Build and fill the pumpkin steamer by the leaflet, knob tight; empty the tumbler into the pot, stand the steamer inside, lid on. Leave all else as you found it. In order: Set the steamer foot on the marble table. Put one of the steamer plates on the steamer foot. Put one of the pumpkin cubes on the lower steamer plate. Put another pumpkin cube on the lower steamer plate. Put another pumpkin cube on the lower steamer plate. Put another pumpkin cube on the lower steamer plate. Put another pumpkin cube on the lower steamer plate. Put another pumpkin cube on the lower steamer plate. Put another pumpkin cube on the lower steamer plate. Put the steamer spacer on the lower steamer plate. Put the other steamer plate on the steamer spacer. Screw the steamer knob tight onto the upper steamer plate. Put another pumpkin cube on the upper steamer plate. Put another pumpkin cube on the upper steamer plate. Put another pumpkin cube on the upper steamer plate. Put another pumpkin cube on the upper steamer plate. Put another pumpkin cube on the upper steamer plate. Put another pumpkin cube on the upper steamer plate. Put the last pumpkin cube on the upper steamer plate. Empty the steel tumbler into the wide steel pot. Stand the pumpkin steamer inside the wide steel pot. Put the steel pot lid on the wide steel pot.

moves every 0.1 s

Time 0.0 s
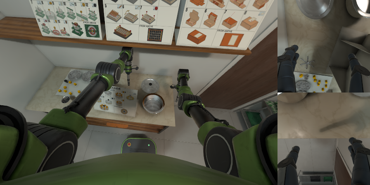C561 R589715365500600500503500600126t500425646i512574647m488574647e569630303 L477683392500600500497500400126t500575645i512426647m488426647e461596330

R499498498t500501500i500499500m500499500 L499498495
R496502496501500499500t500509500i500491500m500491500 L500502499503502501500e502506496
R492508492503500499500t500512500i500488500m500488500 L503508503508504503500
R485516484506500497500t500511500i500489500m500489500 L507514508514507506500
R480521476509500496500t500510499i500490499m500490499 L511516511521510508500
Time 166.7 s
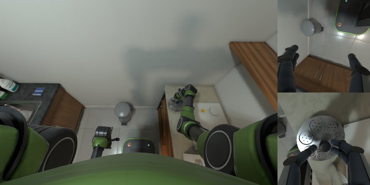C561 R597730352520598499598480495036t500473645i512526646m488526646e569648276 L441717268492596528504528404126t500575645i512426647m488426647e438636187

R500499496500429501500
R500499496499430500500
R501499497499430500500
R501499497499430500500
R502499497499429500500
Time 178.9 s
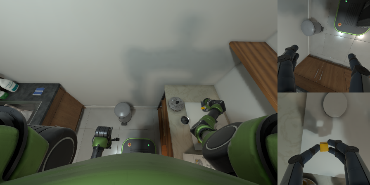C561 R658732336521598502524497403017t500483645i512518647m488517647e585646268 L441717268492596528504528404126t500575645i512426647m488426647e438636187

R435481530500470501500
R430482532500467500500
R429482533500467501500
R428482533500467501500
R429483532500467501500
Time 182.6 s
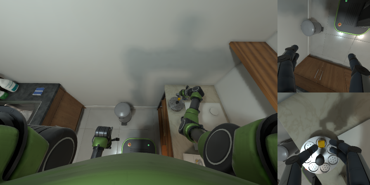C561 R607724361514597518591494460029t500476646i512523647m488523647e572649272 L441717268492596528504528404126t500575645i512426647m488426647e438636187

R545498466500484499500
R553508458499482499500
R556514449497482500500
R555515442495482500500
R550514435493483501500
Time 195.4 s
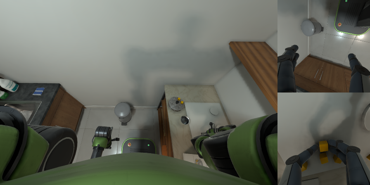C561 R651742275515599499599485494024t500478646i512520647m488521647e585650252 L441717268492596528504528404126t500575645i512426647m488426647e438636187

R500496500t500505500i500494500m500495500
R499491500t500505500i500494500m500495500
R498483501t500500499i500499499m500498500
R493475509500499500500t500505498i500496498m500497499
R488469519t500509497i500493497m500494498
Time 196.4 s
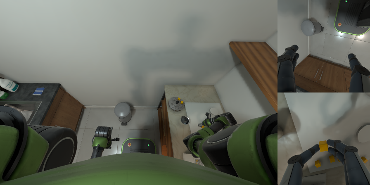C561 R642729292515599499599485496017t500482645i512516647m488517647e575653254 L441717268492596528504528404126t500575645i512426647m488426647e438636187

R456486558501496501500
R456487558501495500500
R457487558501495500500
R458487559501495500500
R458487559501496500500
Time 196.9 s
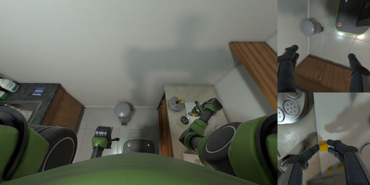C561 R624723316515599499599485502017t500482645i512516647m488517647e571653259 L441717268492596528504528404126t500575645i512426647m488426647e438636187

R458488558501496500500
R460490554
R465499544501497500500
R473508534
R483516520
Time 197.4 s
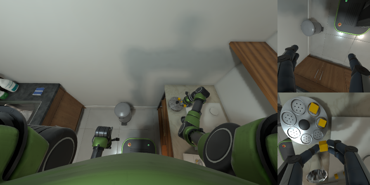C561 R608721339516599500599484507017t500482645i512516647m488517647e570651268 L441717268492596528504528404126t500575645i512426647m488426647e438636187

R491517510
R496513503
hold
hold
hold
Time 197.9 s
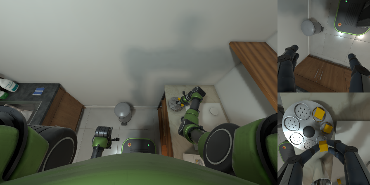C561 R605726342515599501599485507017t500482645i512516647m488517647e571650271 L441717268492596528504528404126t500575645i512426647m488426647e438636187

hold
R501507498500500502500
R501515498501500504500
R501520498
R501519498
R500512498
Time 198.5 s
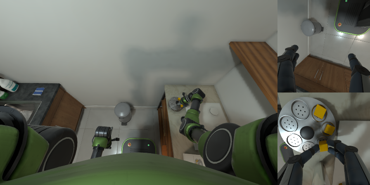C561 R606731342512599502599488507017t500482645i512516647m488517647e572649272 L441717268492596528504528404126t500575645i512426647m488426647e438636187

hold
R499501499
hold
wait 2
R500500500t500505498i500495498m500496498
Rt500499500i500499500m500499500
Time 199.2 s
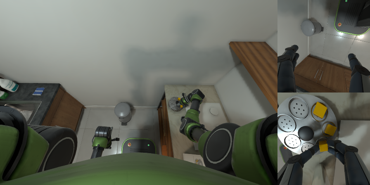C561 R606733342512599502599488507018t500482645i512516647m488517646e573649273 L441717268492596528504528404126t500575645i512426647m488426647e438636187

R500501500t500498500i500501500m500501500
R499499499t500498500i500503500m500503500
R499492499t500497500i500504500m500504500
R500482498500499500500t500496500i500506500m500505500
R503471496500497499500t500497500
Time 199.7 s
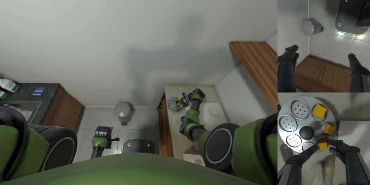C561 R606730342512599502599488508027t500477646i512521647m488521647e572649272 L441717268492596528504528404126t500575645i512426647m488426647e438636187

R507465491500493497500
R516468480502485494500
R526475468503477490500
R534485455505470487500
R539492445506466484500
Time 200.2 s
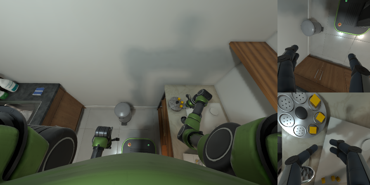C561 R615720331522597511591476533030t500476646i512523647m488523647e569652263 L441717268492596528504528404126t500575645i512426647m488426647e438636187

R539497436507464485500
R539500430506464487500
R540504428502464494500
R542508428497464499500
R543508429494466503500
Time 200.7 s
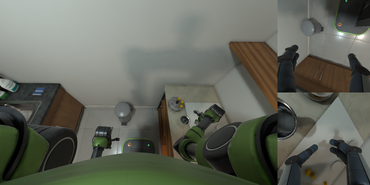C561 R632721305522593529561464571030t500476646i512523647m488523647e562655249 L441717268492596528504528404126t500575645i512426647m488426647e439636187

R541507429493468503500
R538504429491468503500
R533503430488466503500
R529505435484464503500
R524509443481464503500
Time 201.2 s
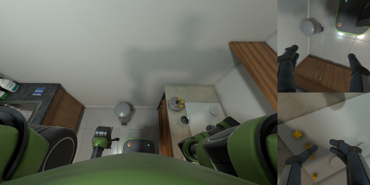C561 R646723277504598521522478595030t500476646i512523647m488523647e568655248 L441717268492596528504528404126t500575645i512426647m488426647e438636187

R518518454481468501500
R514524465483473500500
R508526478488482499500
R504523489493490499500
R501515496
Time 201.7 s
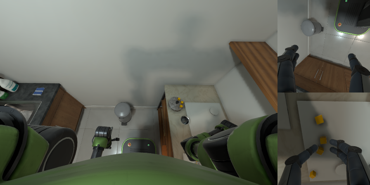C561 R650731265499600504494496600030t500476646i512523647m488523647e571654249 L441717268492596528504528404126t500575645i512426647m488426647e438636187

hold
hold
hold
hold
R499505500
R499510500
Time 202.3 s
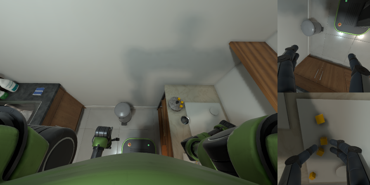C561 R650734264500600503492497600030t500476646i512523647m488523647e572654250 L441717268492596528504528404126t500575645i512426647m488426647e438636187

R499517501
R499521501
R499520501
R499516500
R499509500
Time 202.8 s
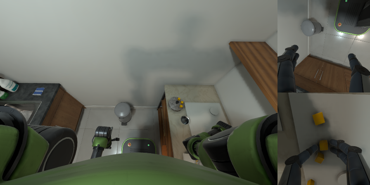C561 R650742265500600503492497600030t500476646i512523647m488523647e574653251 L441717268492596528504528404126t500575645i512426647m488426647e438636187

hold
hold
hold
Rt500504500i500495500m500496500
R499498500t500505500i500494500m500495500
Rt500505500i500494500m500495500
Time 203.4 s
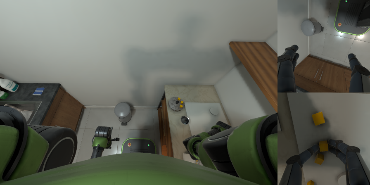C561 R650742265500600503492497600022t500480646i512519647m488520647e575653251 L441717268492596528504528404126t500575645i512426647m488426647e438636187

R499497500t500505500i500494500m500495500
R499492500t500505500i500494500m500495500
R499484501501499500500t500501500i500498500m500499500
R496475507501495500500t500505498i500496498m500497498
R491469517500490500500t500509496i500493497m500494497
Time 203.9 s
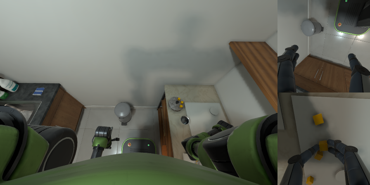C561 R650737266500600504490496599018t500481646i512517647m488517647e573654250 L441717268492596528504528404126t500575645i512426647m488426647e438636187

R483471534500480500500t500512495i500491496m500491497
R476476549500472500500
R469484562500464500500i500490496
R466488568500460500500m500491497
R462490571501458500500
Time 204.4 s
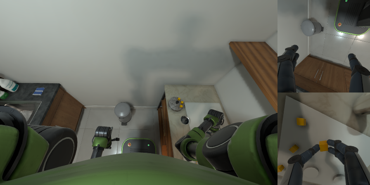C561 R639728288499600502448497586017t500483645i512516647m488517647e565655250 L441717268492596528504528404126t500575645i512426647m488426647e438636187

R461490571501457500500
R459490571501456501500
R457490570501456501500
R456490569501456501500
R456489569501457500500
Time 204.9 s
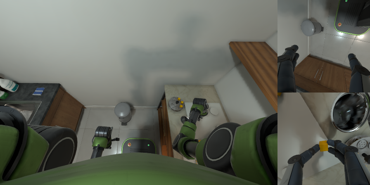C561 R623724317497600501408497540017t500483645i512516647m488517647e561655252 L441717268492596528504528404126t500575645i512426647m488426647e438636187

R456489569501457500500
R456489569501457500500
R456490570501457501500
R457490570501457501500
R458491569501459501500
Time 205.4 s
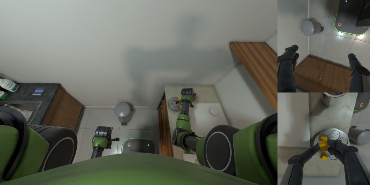C561 R605720345497600499402496480017t500483645i512516647m488517647e561654260 L441717268492596528504528404126t500575645i512426647m488426647e438636187

R460495565501462501500
R466503554501468500500
R474511542501475500500
R484517526501485501500
R492517514501492501500
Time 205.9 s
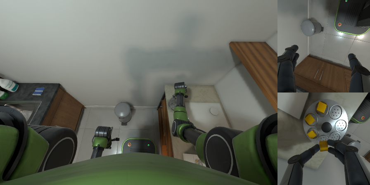C561 R594723364497600497416496445017t500483645i512516647m488517647e561651272 L441717268492596528504528404126t500575645i512426647m488426647e438636187

R497512505
hold
R500502499
hold
hold
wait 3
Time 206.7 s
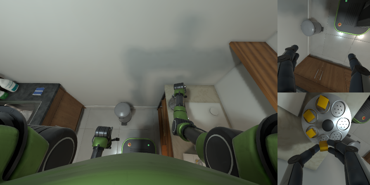C561 R593726365497600498417496444017t500483645i512516647m488517647e561650274 L441717268492596528504528404126t500575645i512426647m488426647e438636187

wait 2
R501507498498500499500
R501514498495500499500
R501519498
R500517499
R499512499
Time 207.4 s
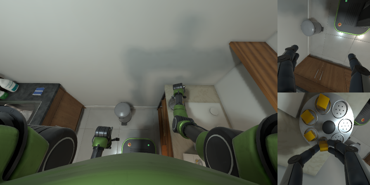C561 R594731364497600493417494444017t500483645i512516647m488517647e562648278 L441717268492596528504528404126t500575645i512426647m488426647e438636187

hold
hold
hold
hold
R500500499
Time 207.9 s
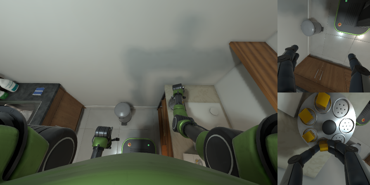C561 R593733364498600493417494444017t500483645i512516647m488517647e562648278 L441717268492596528504528404126t500575645i512426647m488426647e438636187

Rt500505498i500495498m500495498
Rt500501500i500499500m500499500
R500500499t500499500i500502500m500502500
R500501499t500498500i500503500m500503500
R500496499t500496500i500504500m500504500
R500487499t500495500i500505500m500504500
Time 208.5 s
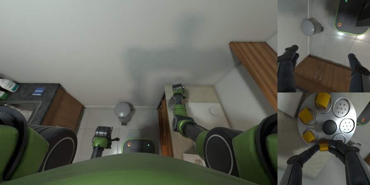C561 R594733364498600493417494444023t500480645i512520647m488520647e562648279 L441717268492596528504528404126t500575645i512426647m488426647e438636187

R501477496500501500500
R504469491500504500500t500498500
R511469480499511501500
R520474465499519502500
R530483450499527502500
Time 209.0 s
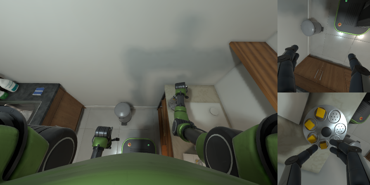C561 R597723359496600494412494453030t500476645i512523647m488523647e562651272 L441717268492596528504528404126t500575645i512426647m488426647e438636187

R537491438500533502500
R541497432500537501500
R543500429500538500500
R543502428501539499500
R543503428501539498500
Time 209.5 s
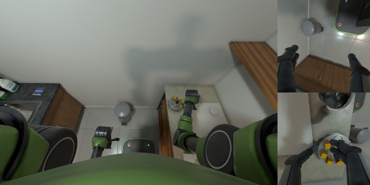C561 R613721333492600498400492501030t500476645i512523647m488523647e561654258 L441717268492596528504528404126t500575645i512426647m488426647e438636187

R541503427501539498500
R539502426501538497500
R534501424501538496500
R528500421501537495500
R521500419500537496500
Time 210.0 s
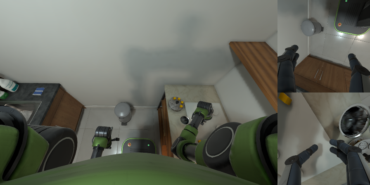C561 R628722303496600504415494552030t500476645i512523647m488523647e557656246 L441717268492596528504528404126t500575645i512426647m488426647e438636187

R514501418499537496500
R509503419498538498500
R507507423497540500500
R506514433498537501500
R505523447498531502500
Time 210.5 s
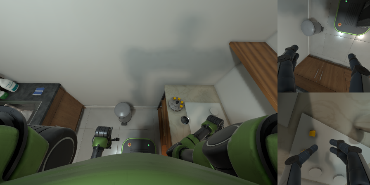C561 R633723271500600504454496589030t500476645i512523647m488523647e551656241 L441717268492596528504528404126t500575645i512426647m488426647e438636187

R503528464499522501500
R502526480499513501500
R501519491
R500510497
hold
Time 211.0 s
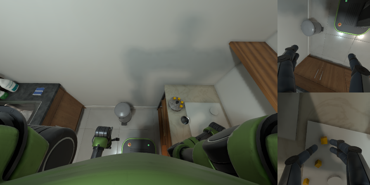C561 R633733262499600504472496596030t500476645i512523647m488523647e553656242 L441717268492596528504528404126t500575645i512426647m488426647e438636187

R499501500
hold
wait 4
R500500501
hold
hold
